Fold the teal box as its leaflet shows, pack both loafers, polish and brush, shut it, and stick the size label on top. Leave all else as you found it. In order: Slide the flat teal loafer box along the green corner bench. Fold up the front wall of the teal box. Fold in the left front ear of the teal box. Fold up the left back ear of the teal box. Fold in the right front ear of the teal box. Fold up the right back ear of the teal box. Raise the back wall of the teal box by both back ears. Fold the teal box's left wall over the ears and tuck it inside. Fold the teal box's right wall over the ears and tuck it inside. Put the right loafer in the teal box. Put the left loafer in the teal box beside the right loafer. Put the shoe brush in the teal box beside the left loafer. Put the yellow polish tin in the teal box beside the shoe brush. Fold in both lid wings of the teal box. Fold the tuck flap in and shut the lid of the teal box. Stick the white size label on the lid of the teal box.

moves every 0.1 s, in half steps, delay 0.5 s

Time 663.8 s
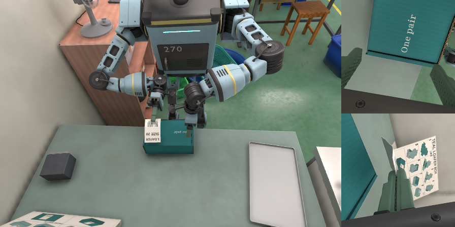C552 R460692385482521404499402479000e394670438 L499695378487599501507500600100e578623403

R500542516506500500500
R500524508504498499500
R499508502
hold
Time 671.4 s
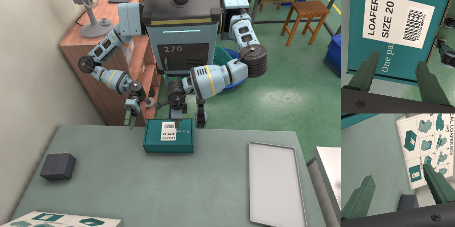C552 R424704387482529406498404471070e368669474 L487699388495600500507500600054e563625402

L521486489
hold
L500502500500500500500
hold
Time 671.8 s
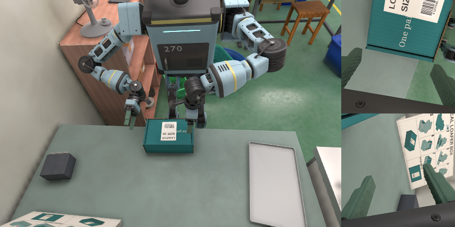C552 R424704387482529406498404471070e368669474 L502690380488599501507500600100e579621404

hold
hold
L498500499
hold
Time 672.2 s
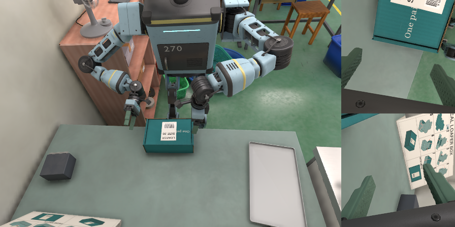C552 R424704387482529406498404471070e368669474 L506687378487599501507500600100e585620405

hold
hold
hold
hold
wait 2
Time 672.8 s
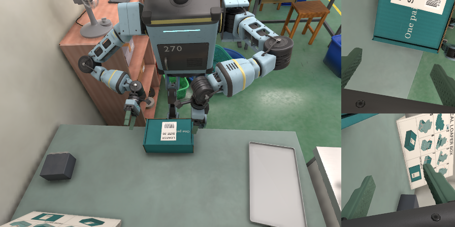C552 R424704387482529406498404471070e368669474 L506688378486599501507500600100e585620405

hold
hold
hold
hold
